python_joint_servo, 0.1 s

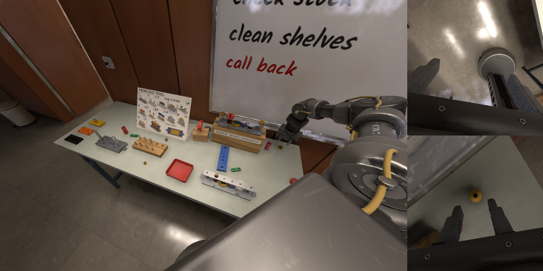R joints 77 79 -109 72 -53 -7 -23, 385 -750 85, 8 -24 -97, -95 -31 0, 41. L joints -27 139 29 104 -70 39 135, 466 429 448, 0 0 -100, 0 -100 0, 110. Torso joints 874. Base. Head -28 46. Camera 121 -38 721, 61 -33 -72, -47 -88 0
right.servo_j([1.343, 1.379, -1.894, 1.249, -0.932, -0.116, -0.400])
right.gripper.move(0.041)
left.servo_j([-0.466, 2.419, 0.511, 1.822, -1.223, 0.673, 2.363])
left.gripper.move(0.110)
torso.move(0.874)
base.move(0.000, 0.000, 0.000)
head.move(-0.487, 0.801)

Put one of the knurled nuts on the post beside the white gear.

right.servo_j([1.320, 1.366, -1.901, 1.228, -0.903, -0.103, -0.409])
left.servo_j([-0.467, 2.419, 0.511, 1.821, -1.223, 0.674, 2.363])
